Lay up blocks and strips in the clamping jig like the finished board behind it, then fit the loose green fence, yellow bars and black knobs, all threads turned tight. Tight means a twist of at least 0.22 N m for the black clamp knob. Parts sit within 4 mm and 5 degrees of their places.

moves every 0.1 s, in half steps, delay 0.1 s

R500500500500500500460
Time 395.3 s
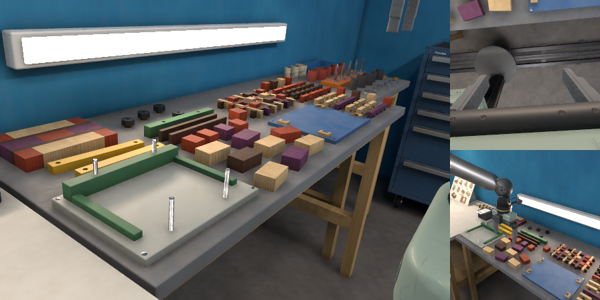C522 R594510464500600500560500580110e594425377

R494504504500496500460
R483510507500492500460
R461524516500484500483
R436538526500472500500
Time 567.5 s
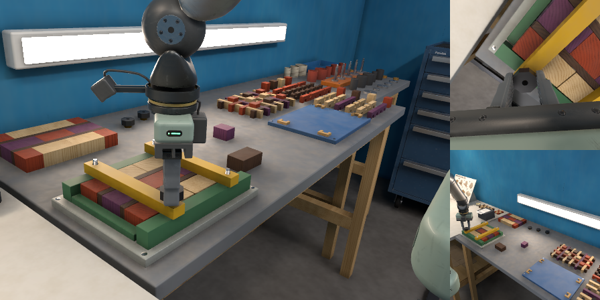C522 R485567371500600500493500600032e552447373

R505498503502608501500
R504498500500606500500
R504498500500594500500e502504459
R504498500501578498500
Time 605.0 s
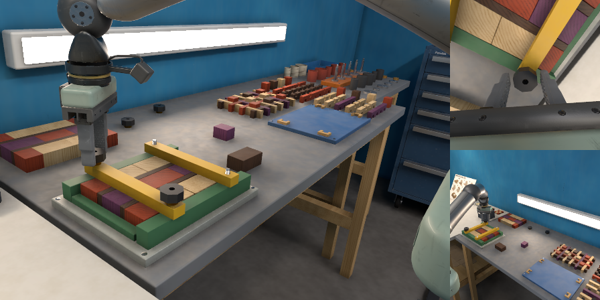C522 R449567399500600500496500400044e534479409

R500500500499500502460
R502500501500502500490
R502500501500510500490
R502500501500550500490
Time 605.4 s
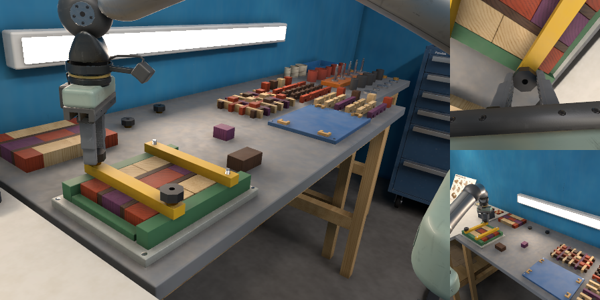C522 R449567399500600500498500400032e534478409

R502500501500594500500
R500500500500614500500
R502500501500618500500
R502500501500618500500
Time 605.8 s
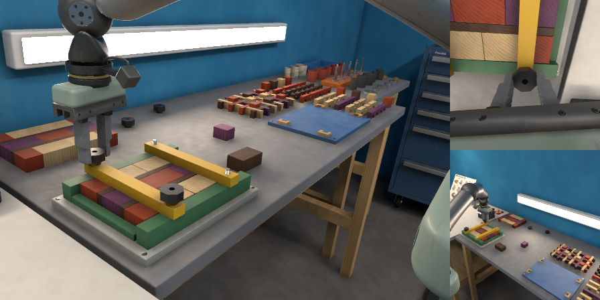C522 R449567399500600500452500412032e534477405

R502500501500616500500
R502500501500616500500
R502500501500616500500
R502500501500618500500
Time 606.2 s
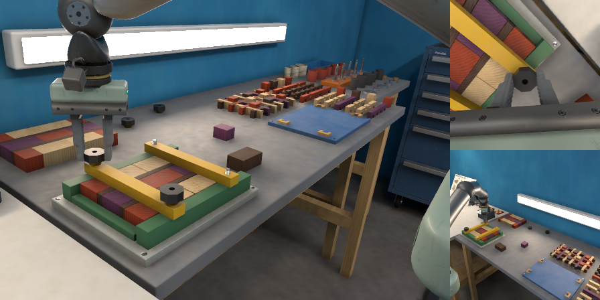C522 R449567399500600500400500494032e533474399

R502500501500618500500
R502500501500616500500
R502500501500616500500
R502500501500616500500
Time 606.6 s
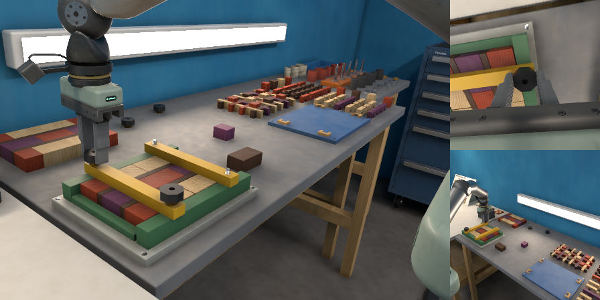C522 R449567399500600500433500574032e533473394

R502500501500616500500
R502500501500616500500
R502500501500618500500
R502500501500618500500
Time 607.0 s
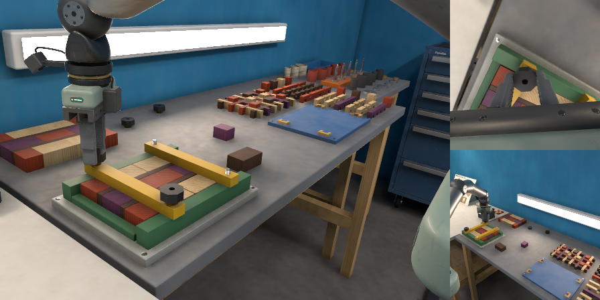C522 R449567399500600500514500599032e532473388

R502500501500618500500
R502500501500616500500
R502500501500616500500
R502500501500618500500
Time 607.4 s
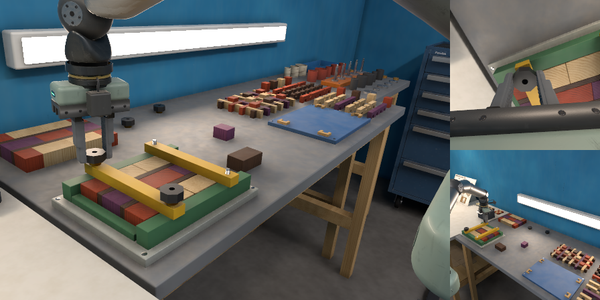C522 R449567399500600500580500560032e531473382

R502498501500614500500
R502498501500598500500e495508469
R502498501500582500500
R502498501501566498500
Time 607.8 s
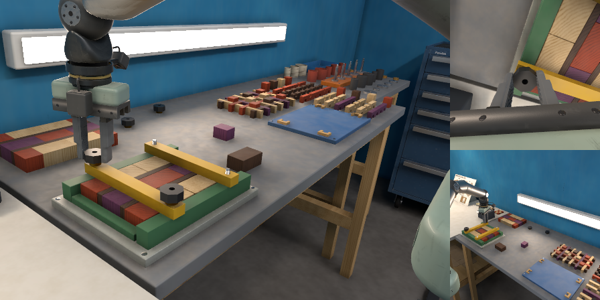C522 R449567399500600500596500471032e530474375

R502498501501550498500
R502498501501530498500
hold
R502498501500506500500
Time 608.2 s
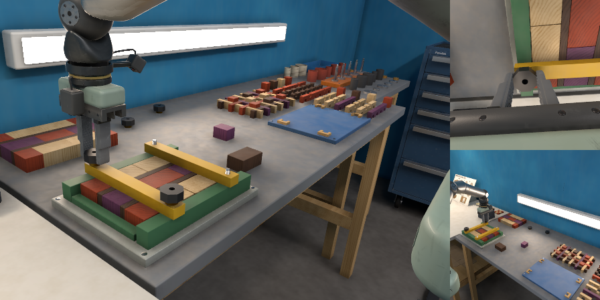C522 R449567399500600500580500440032e530475373

hold
hold
R500498500500504500512
hold
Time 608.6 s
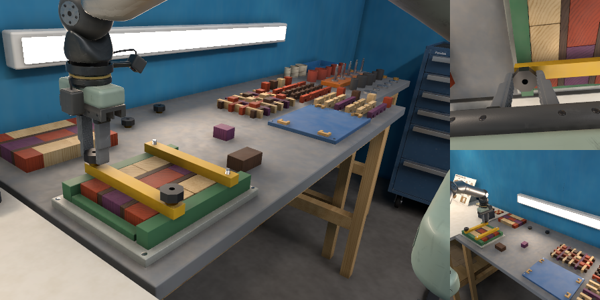C522 R449567399499600500579500439035e530475373

hold
hold
R500498500
R500484500
R501468503
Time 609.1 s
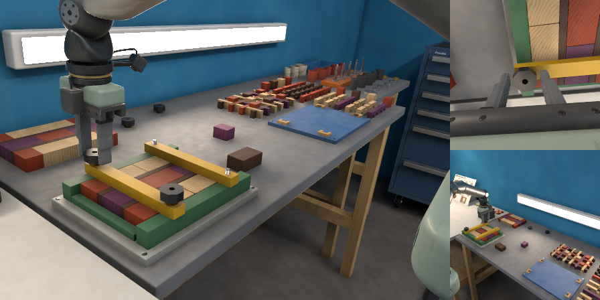C522 R449566399500600500578500438044e530475373

R499466515502490501500
R498472537505478504500
R493484572506460510500
R490494602509444513503
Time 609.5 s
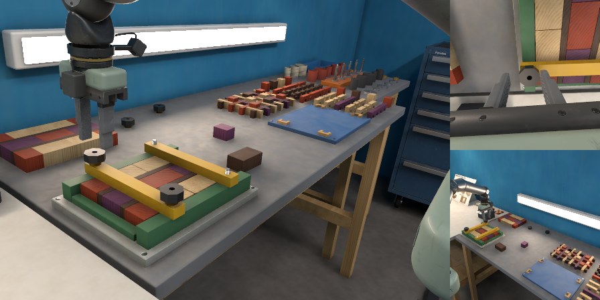C522 R449560403498600501583503444044e531472374

R489500622513434515500
R487500625517428515500
R487498630520428514500
R487500630523428511500
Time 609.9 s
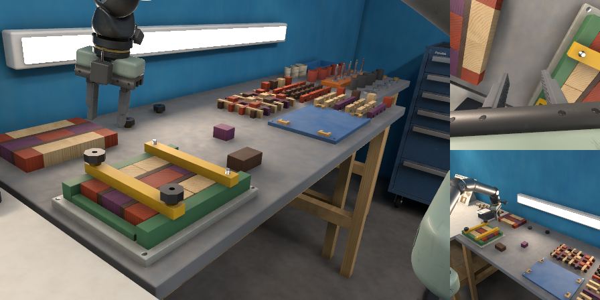C522 R447559428485599507598516490047e533471389

R488500628526430511500
R487498625528430511500
R487496627530432511500
R488498628533432510500
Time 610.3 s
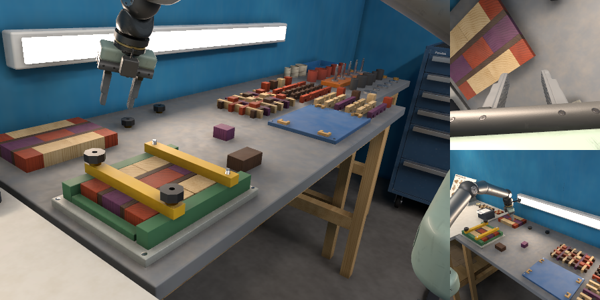C522 R444559456471595513587520546047e536474407

R488500624534434508500
R491504614533442505500
R492522585527456504500
R494544553519472503500
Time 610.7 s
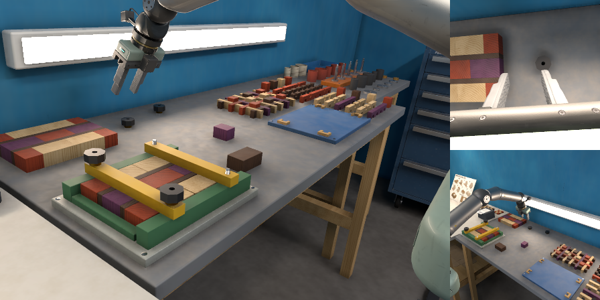C522 R442558481459589518557509581047e539485424

R497558525
R497562505504496502500
R498548499
R501528498
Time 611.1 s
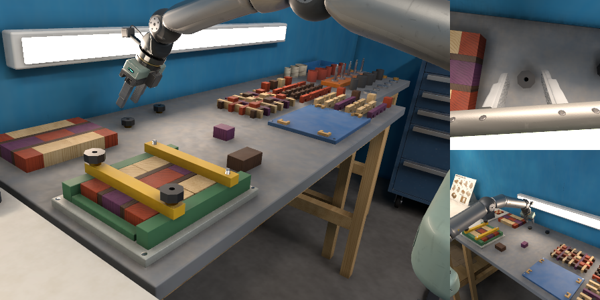C522 R440570491454586521541500591047e539495429

R500510500
hold
hold
hold
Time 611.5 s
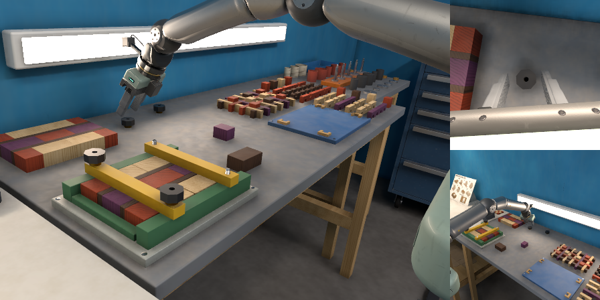C522 R440574491454586521541500591047e539496430

R500510500
R500520500
R499532502498500499500
R499536502
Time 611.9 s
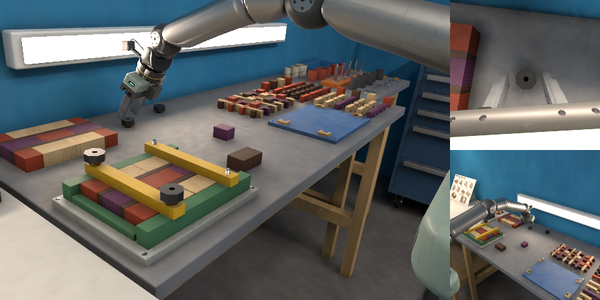C522 R440577491454586521541500591047e538498430

R500528500
R500514500
R500506500501500498500
hold
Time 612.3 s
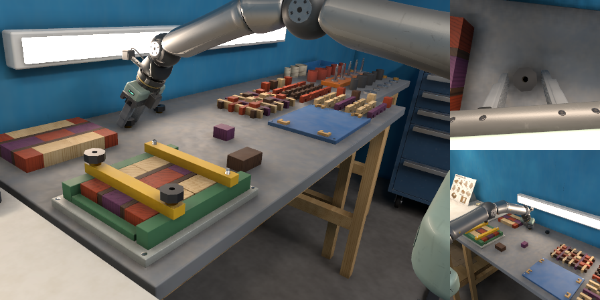C522 R440582491454587520541500591047e538502431

hold
hold
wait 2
R500502500
hold
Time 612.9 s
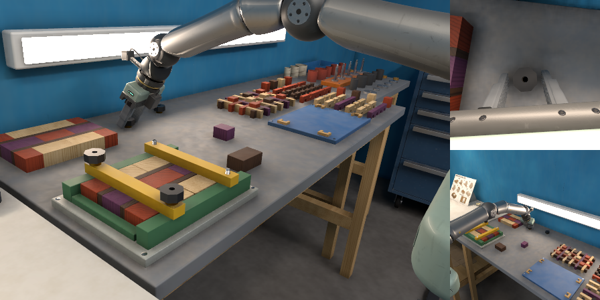C522 R440582491455587521541500591047e538503430

hold
hold
R500500500500500500460
R500500500500500500460
R500500500500500500468
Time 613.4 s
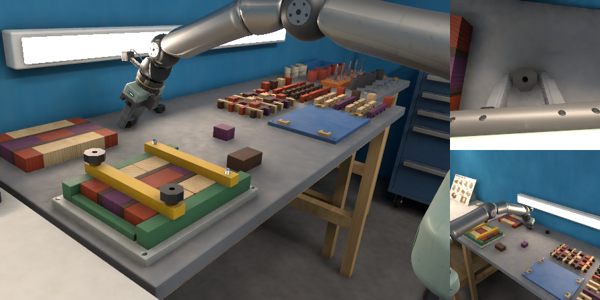C522 R440583491455587521541500591033e538503430

hold
R501492498
R504476497500498500500
R512448481500484500500
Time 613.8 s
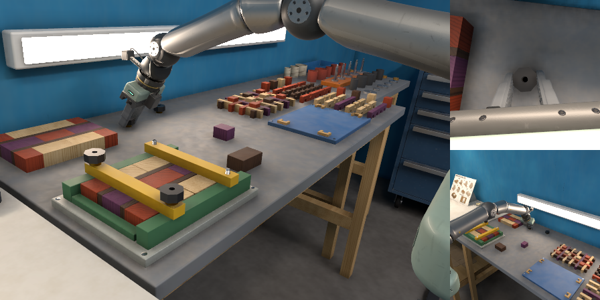C522 R440581491455587520541500591032e538502430

R527420455500464500500
R545414426498444499500
R559434402498424499500
R566460388498412499500
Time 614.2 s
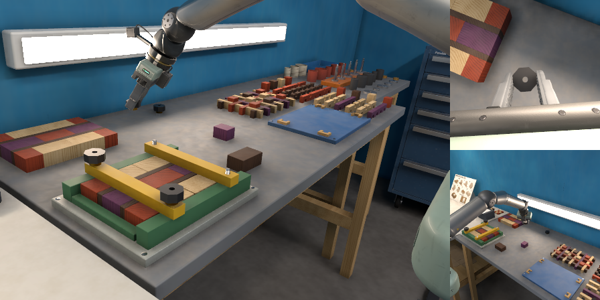C522 R448566479451587505510499600032e546482432

R572482381498408499500
R575496383498408499500
R577500384498408499500
R579500385498408499500
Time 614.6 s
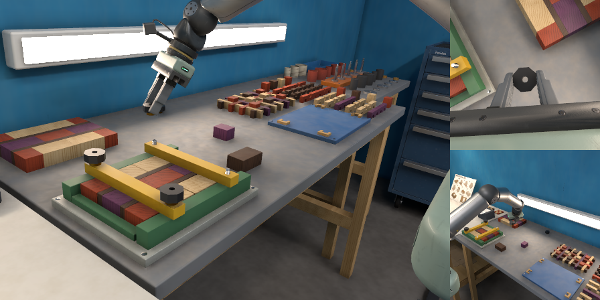C522 R464562453459587473444499583032e562470440

R580500388498408499500
R582502391498408499500
R583502394498408499500
R583502394499408497500e492488485
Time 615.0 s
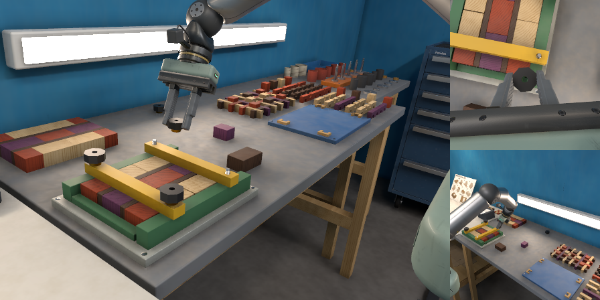C522 R481562429486587453404499528032e568468442

R582502396499408497500e485486477
R579500398498410499500
R576500408498416499500
R560504427501432498500
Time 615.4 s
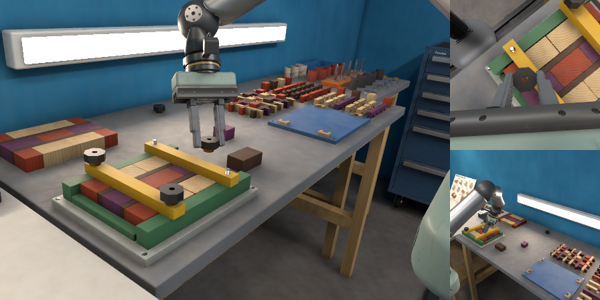C522 R499562406519587454408499461032e566464438

R538510454501456498500
R520510478498478499500
R506504492
hold
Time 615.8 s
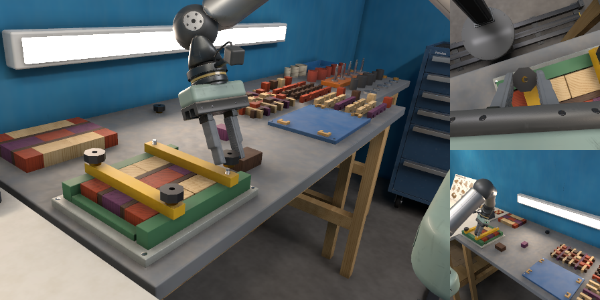C522 R507563398532587462423500436032e563463434

hold
hold
R497504501
R497508501
R499510502502500501500
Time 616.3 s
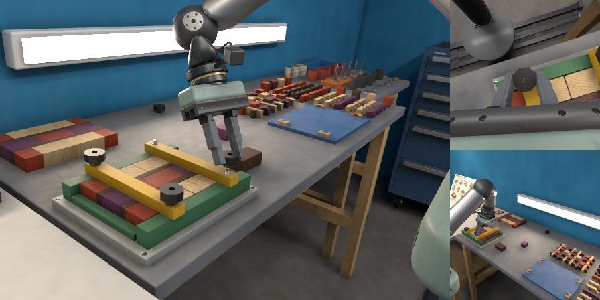C522 R507564397532587461423500436032e562464435

R500508500
R500508500
R500508500500502500500
R500504500500518500500
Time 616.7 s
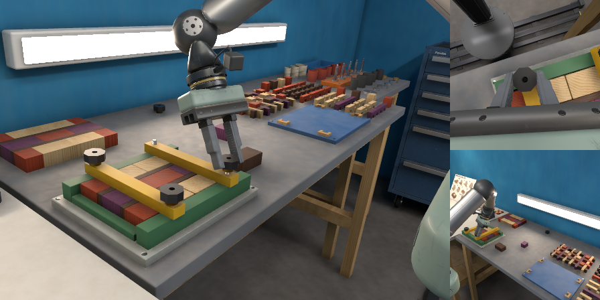C522 R506566397532587462423500436032e562464435

R498504499500538500500
R498504499500562500500
R498504499500584500500
R496504498500600500500
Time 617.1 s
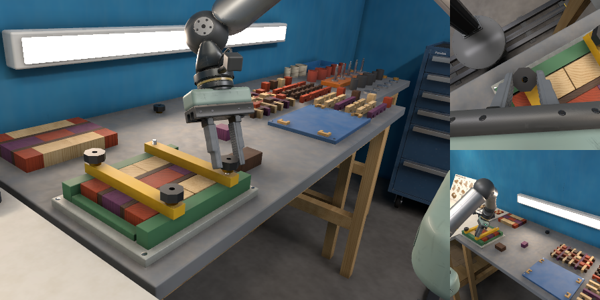C522 R506566397523587456412500453032e567461436

R496504500500608500500
R496504500500608500500
R496504503500602500500
R496504503500584500500
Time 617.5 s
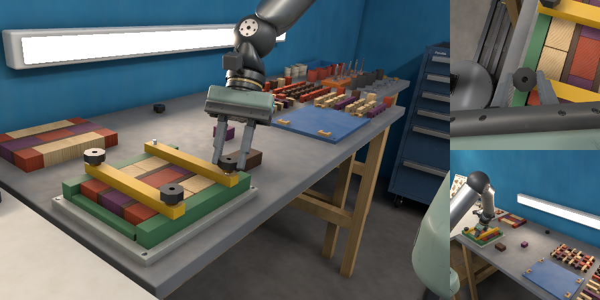C522 R506566397481587454407500537032e579450433

R497504501500566500500
R499504502500538500500
hold
hold
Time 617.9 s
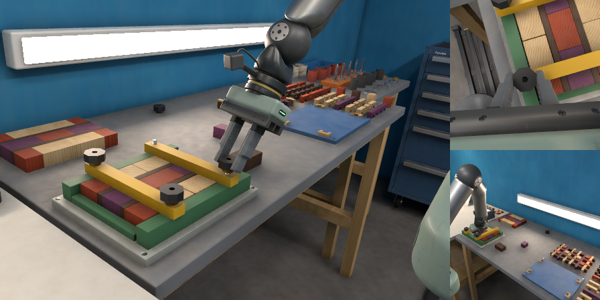C522 R505566398462587468435500576032e583444426

R499504502500500500512
hold
hold
hold
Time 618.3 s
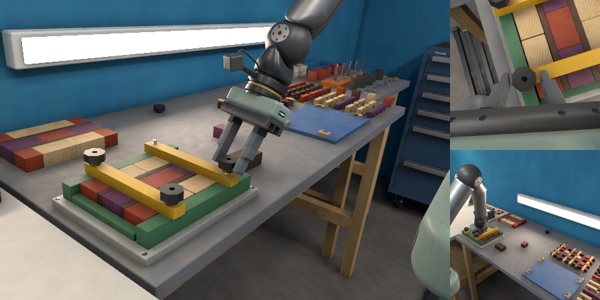C522 R505566398462587468436500577044e582444427

R500500500500496500500
R501500498501478498500
R499500497504456497500
R498502499509432495500
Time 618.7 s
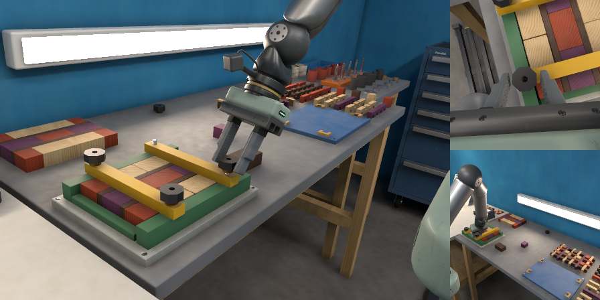C522 R505566398465587466430500572044e582445427

R500502500515414492500e455516491
R502502501524408492500
R502502501531408495500
R504502502536410500500
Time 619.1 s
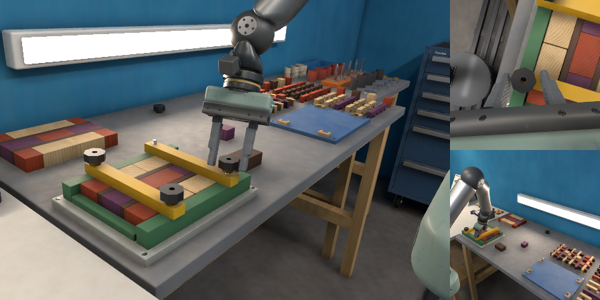C522 R505567397492593463402499519044e574448426

R502502501536408504500
R502500501532408511500
R501500503526408515500
R502500501517408515500
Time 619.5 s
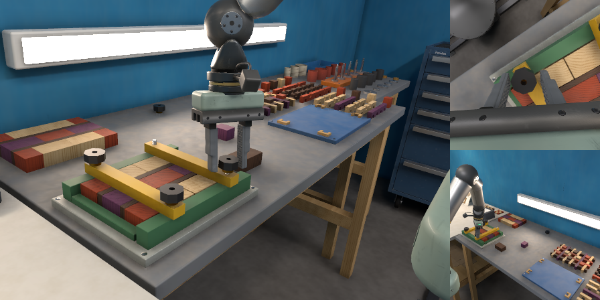C522 R506567398506599489413500450044e567447417

R500500500510408512500
R500500500504408506500
R501502498501414503500
R500502500499448502500
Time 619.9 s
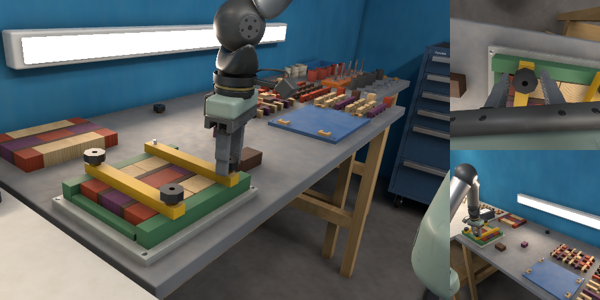C522 R506567398500600500468500405044e569446418

R500500500500484500460
R500500500500498500460
R500500500500500500467
hold
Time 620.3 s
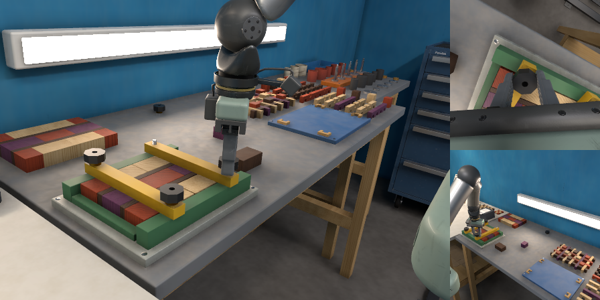C522 R506567398500600500491500400033e569447421

R500500500500510500500
R500500500500552500500
R500500500500594500500
R500500500500612500500
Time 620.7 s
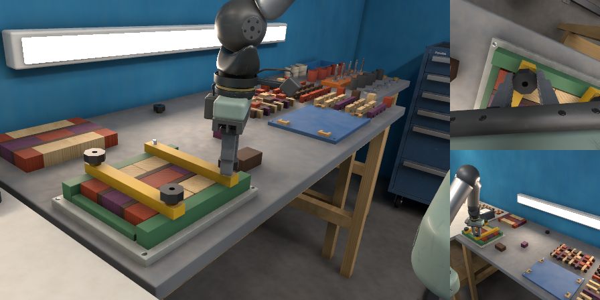C522 R506567398500600500475500403032e569446419

R500500500500616500500
R500500500500618500500
R500500500500616500500
R500500500500616500500
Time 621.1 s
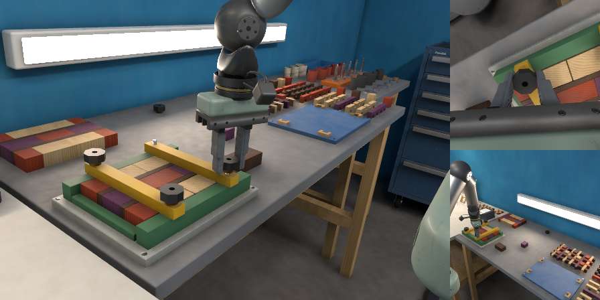C522 R506567398500600500409500458032e567443409

R500500500500616500500
R500500500500616500500
R500498500499618502500
R500498500499618502500
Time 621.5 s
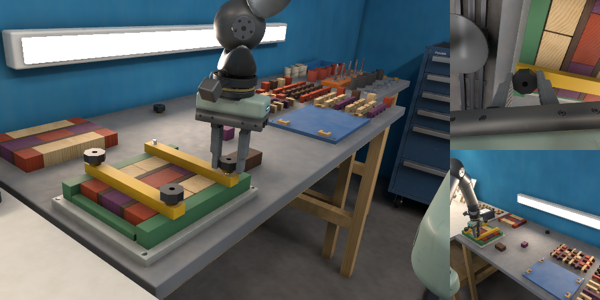C522 R506567398500600500410500545032e565440401

R500498500500616500500
R500498500500616500500
R500498500500616500500
R500498500500616500500
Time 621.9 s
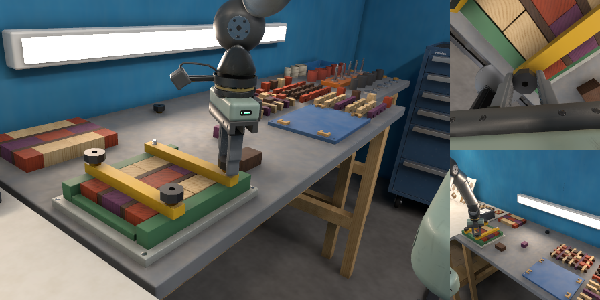C522 R506567398500600500468500595032e564439393

R500498500502616501500
R501498498502616501500
R501498498502616501500
R501498498500616500500
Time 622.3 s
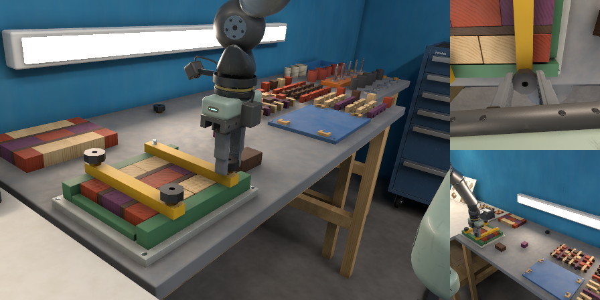C522 R506567398500600500563500577032e563439385

R501498498500616500500
R501498498500616500500
R501498498500616500500
R501498498500616500500
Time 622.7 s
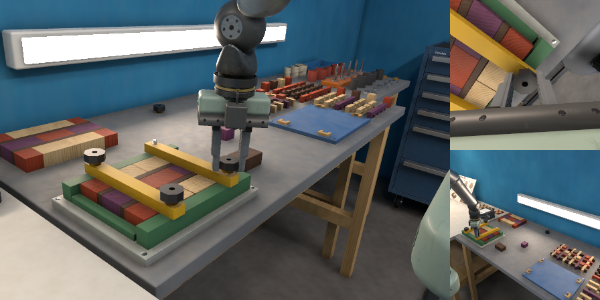C522 R506567398500600500600500499032e561440378

R501498498500618500500e492508454
R501498498500618500500
R500498500500616500500
R500498500500616500500
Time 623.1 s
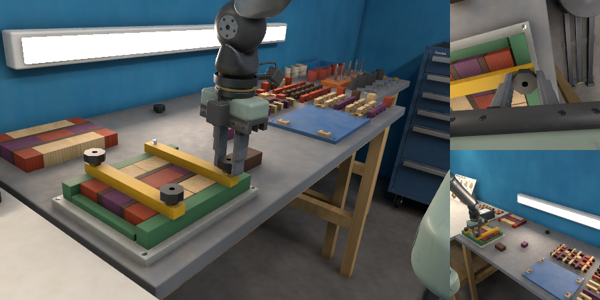C522 R506567398500600500561500420032e559441368

R500498500500608500500
R500498500500566500500
R500498500500522500500
hold
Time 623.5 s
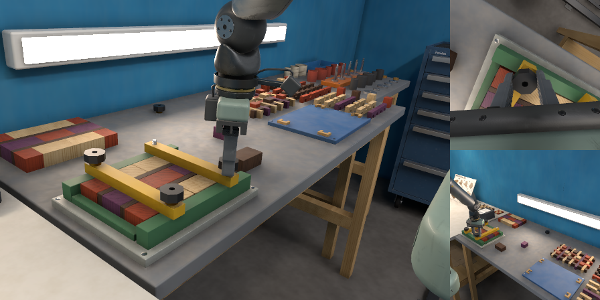C522 R506567398500600500492500400032e557444361

hold
hold
R500496500
hold
hold
R500496500500500500512
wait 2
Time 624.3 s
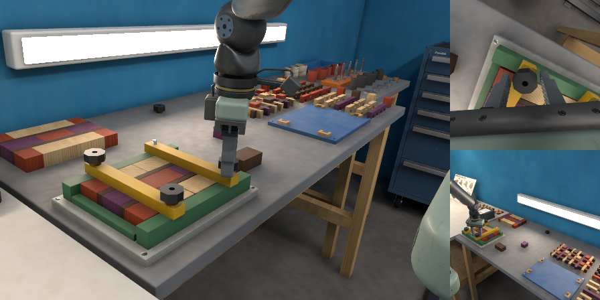C522 R506567398500600500491500400044e557444361

R500500500
R500500500500472500500
R500500500500426500500
R500500500500394500500
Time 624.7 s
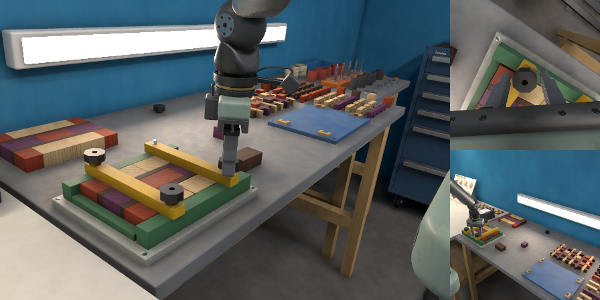C522 R506567398500600500508500400044e558443362

R500500500500384500500
R500500500500384500500
R500500500500384500500
R500500500500384500500
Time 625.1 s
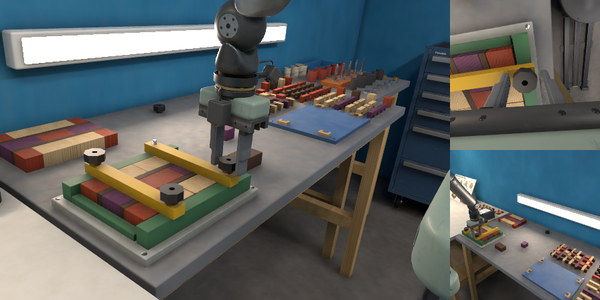C522 R506567398500600500582500443044e560441370

R500500500500384500500
R500500500500384500500
R500500500500384500500
R500500500500384500500
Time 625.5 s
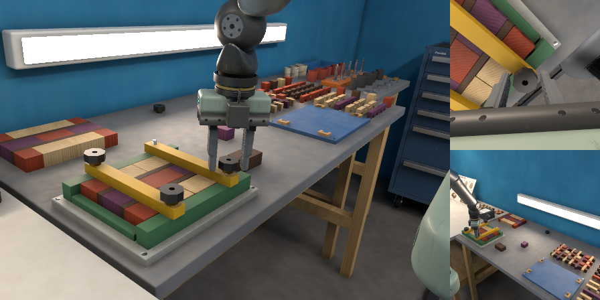C522 R506567398500600500596500528044e562439379

R500500500500384500500
R500500500500384500500
R500500500500384500500
R500500500500384500500
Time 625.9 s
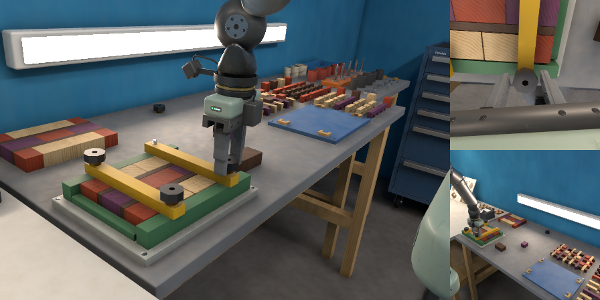C522 R506567398500600500538500592044e563439386

R502500501501384498500
R502500501501384498500
R500500500500384500500
R500500500499382502500
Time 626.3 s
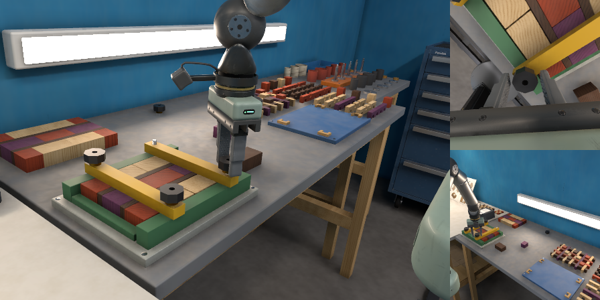C522 R506567398500600500451500587044e565439394

R500500500500384500500
R500500500500384500500
R500500500500384500500
R500500500500384500500
